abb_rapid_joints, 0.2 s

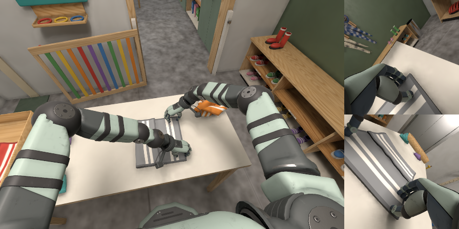R joints 87 21 48 56 12 -42 -114, 570 -117 15, 1 5 -100, 5 100 5, 29, tips 12 18 105, 18 60 106, 4 60 105, -10 60 102. L joints 94 1 45 95 5 -1 -91, 374 -111 15, 1 -5 -100, 7 100 -5, 29, tips 13 -18 104, 17 -60 105, 3 -60 105, -10 -61 102. Torso joints 748. Base. Head -12 54. Camera 126 -16 691, 57 -12 -81, -21 -98 0
T_ROB_R: MoveAbsJ [86.7,21.4,48.2,56.1,12.1,-42.4,-113.6], vmax, fine, tool0;
T_ROB_R: g_MoveTo 29.4;
T_ROB_R: Set_thumb [12.4,18.2,104.7];
T_ROB_R: Set_index [17.7,60.0,105.7];
T_ROB_R: Set_middle [3.6,60.4,105.3];
T_ROB_R: Set_ring [-10.1,60.4,102.3];
T_ROB_L: MoveAbsJ [94.1,0.8,44.9,94.8,5.1,-0.7,-91.0], vmax, fine, tool0;
T_ROB_L: g_MoveTo 29.1;
T_ROB_L: Set_thumb [12.6,-18.4,104.5];
T_ROB_L: Set_index [17.4,-60.0,105.4];
T_ROB_L: Set_middle [3.4,-60.2,105.1];
T_ROB_L: Set_ring [-10.4,-60.9,102.0];
Set_torso [747.7];
Set_base [0.0,0.0,0.0];
Set_head [-12.0,53.9];

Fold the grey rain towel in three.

T_ROB_R: MoveAbsJ [86.0,21.1,48.1,55.1,11.9,-42.9,-113.6], vmax, fine, tool0;
T_ROB_R: g_MoveTo 29.6;
T_ROB_R: Set_thumb [12.4,18.2,104.8];
T_ROB_R: Set_index [17.7,60.2,105.8];
T_ROB_R: Set_middle [3.6,60.6,105.9];
T_ROB_R: Set_ring [-10.1,60.8,102.3];
T_ROB_L: MoveAbsJ [93.6,0.7,44.6,94.2,5.0,-1.0,-91.3], vmax, fine, tool0;
T_ROB_L: g_MoveTo 28.7;
T_ROB_L: Set_thumb [12.6,-18.3,105.0];
T_ROB_L: Set_index [17.8,-59.9,105.0];
T_ROB_L: Set_middle [3.4,-59.9,105.2];
T_ROB_L: Set_ring [-10.3,-61.1,102.0];
Set_base [0.0,-0.1,0.0];
